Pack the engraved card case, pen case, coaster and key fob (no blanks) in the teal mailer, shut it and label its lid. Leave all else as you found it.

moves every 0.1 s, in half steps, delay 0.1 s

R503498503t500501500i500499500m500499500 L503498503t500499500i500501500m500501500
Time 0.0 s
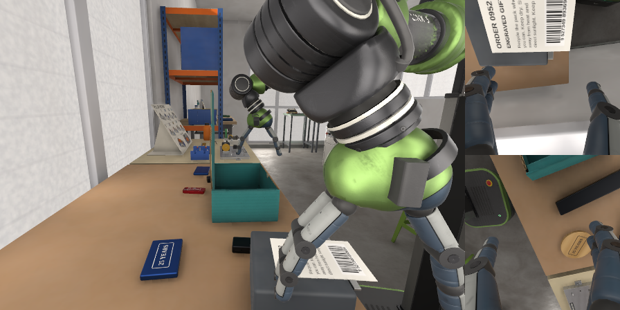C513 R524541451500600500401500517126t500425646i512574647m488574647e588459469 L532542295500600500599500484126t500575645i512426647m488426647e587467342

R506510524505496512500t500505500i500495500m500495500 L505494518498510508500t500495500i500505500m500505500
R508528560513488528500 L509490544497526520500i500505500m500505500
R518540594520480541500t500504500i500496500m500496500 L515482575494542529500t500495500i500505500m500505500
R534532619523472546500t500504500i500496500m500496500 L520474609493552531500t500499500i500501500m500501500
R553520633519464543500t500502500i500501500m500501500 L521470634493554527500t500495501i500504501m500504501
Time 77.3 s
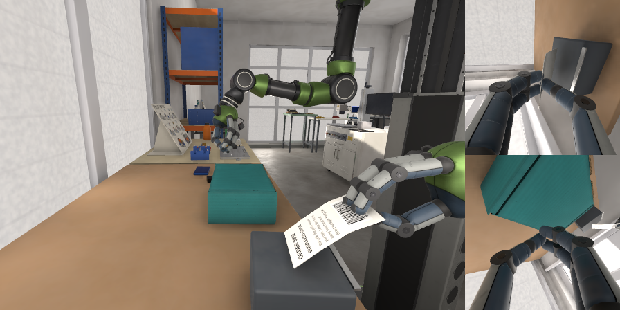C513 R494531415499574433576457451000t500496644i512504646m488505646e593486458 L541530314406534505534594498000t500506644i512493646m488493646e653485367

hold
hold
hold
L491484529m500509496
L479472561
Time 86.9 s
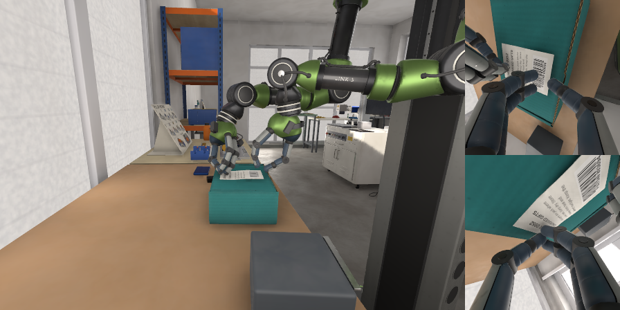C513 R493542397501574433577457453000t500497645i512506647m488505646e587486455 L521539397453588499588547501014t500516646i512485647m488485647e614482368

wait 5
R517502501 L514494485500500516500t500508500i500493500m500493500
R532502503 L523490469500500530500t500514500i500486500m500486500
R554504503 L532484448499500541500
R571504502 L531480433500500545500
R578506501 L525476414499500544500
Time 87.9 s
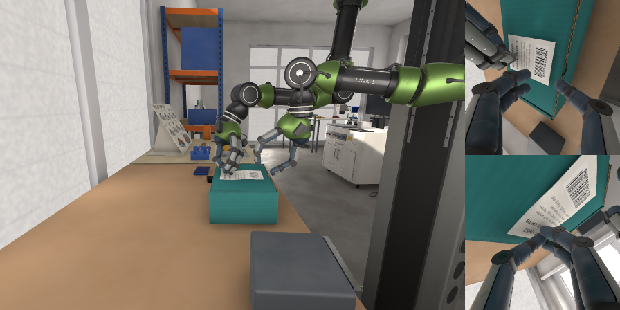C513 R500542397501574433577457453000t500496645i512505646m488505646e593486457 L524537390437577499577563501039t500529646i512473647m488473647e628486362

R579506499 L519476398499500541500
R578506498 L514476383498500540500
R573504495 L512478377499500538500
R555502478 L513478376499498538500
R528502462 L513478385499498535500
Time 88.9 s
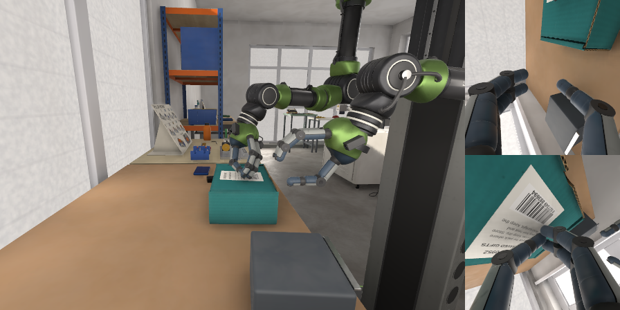C513 R505543390501574433577457453000t500497645i512506647m488505646e595487458 L528530355412547499547588501041t500530646i512471647m488471647e655486358

R414498509
R439498527
R466500549
R490500565
R509500567
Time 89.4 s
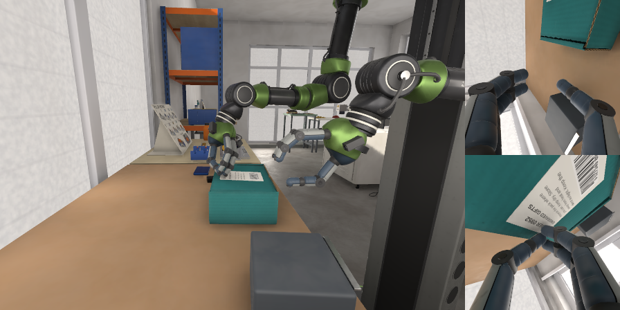C513 R492543397501574433577457453000t500497645i512507647m488505646e586486455 L528530355412547499547588501041t500530646i512471647m488471647e655486358

R536502550
R563502530
R584504511 L503498500
R595504502
R598504499
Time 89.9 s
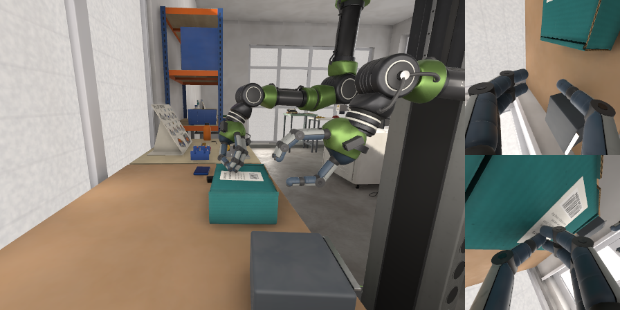C513 R504543403501574433577457453000t500496645i512505646m488505646e599487459 L528530356412547499547588501041t500530646i512471647m488471647e655486358

R594500500
R572484500
R547468502
R523466501
hold
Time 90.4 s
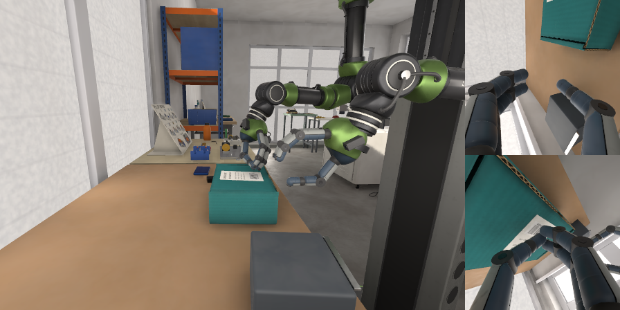C513 R517539403500575433577457453000t500496645i512505646m488505646e610485464 L528530356412547499547588501041t500530646i512471647m488471647e655486358

hold
hold
hold
hold
hold
hold
L501498502
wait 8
R500472516t500499500i500500499m500501500
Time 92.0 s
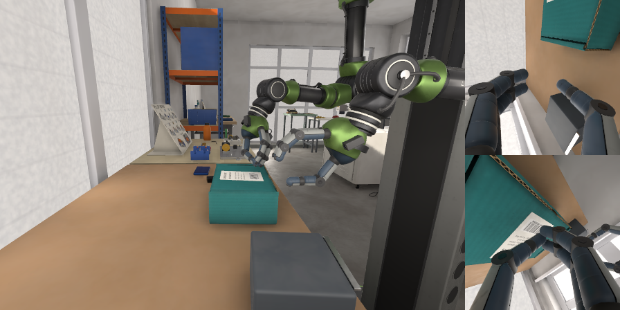C513 R517538403501574433577457453000t500496645i512505646m488505646e611485464 L528530356412547499547588501041t500530646i512471647m488471647e655486358

R501446537t500489501i500509501m500510501
R500430567t500478501i500519500m500519500
R501430592t500476500i500522500m500522500
R501442613t500483500
R501454625
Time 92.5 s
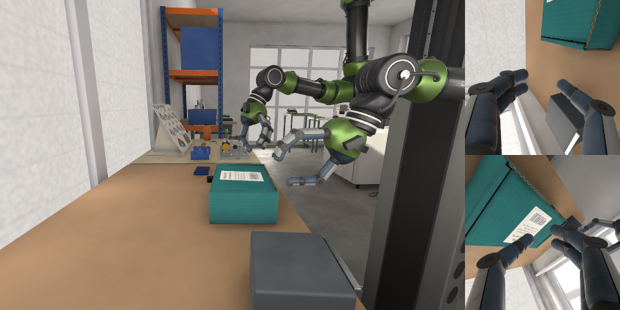C513 R517526417500574433577457453034t500473645i512525646m488525646e615485462 L528530356412547499547588501041t500530646i512471647m488471647e655486358

R500468620i500504500
R500478606 L501500502
R501488571
R501494537
hold
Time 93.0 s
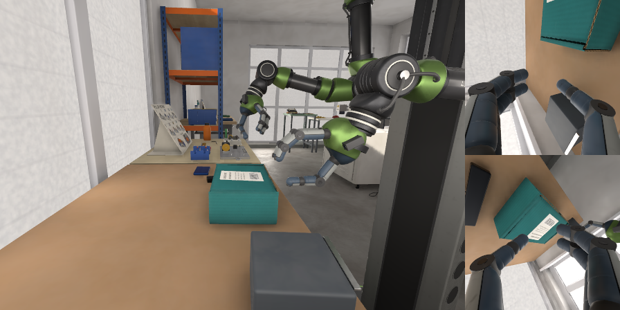C513 R517522436501574433577457453041t500471646i512528646m488529646e615485457 L528530356412547499547588501041t500530646i512471647m488471647e655486358

R501498504500500500500
hold
hold
hold
hold
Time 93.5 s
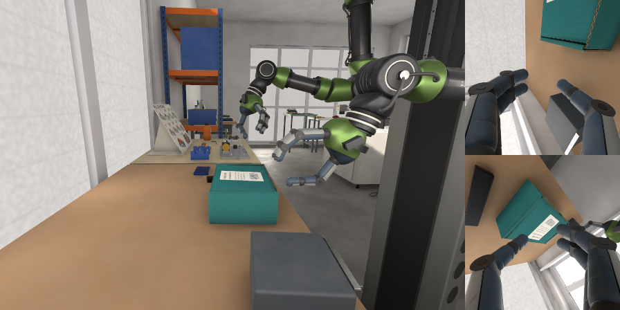C513 R517522437501574433577457453041t500471646i512528646m488529646e615485457 L528530356412547499547588501041t500530646i512471647m488471647e655486358

hold
hold
hold
hold
hold
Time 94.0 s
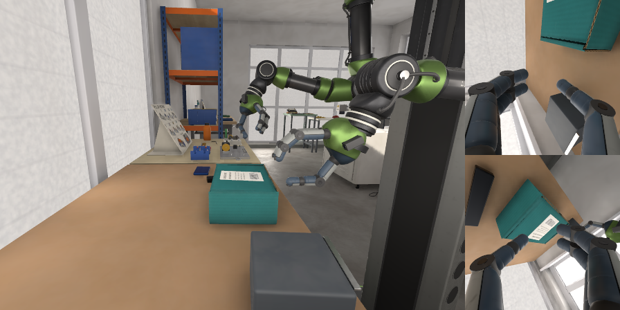C513 R517522437501574433577457453041t500471646i512528646m488529646e615485457 L528530356412547499547588501041t500530646i512471647m488471647e655486358

done
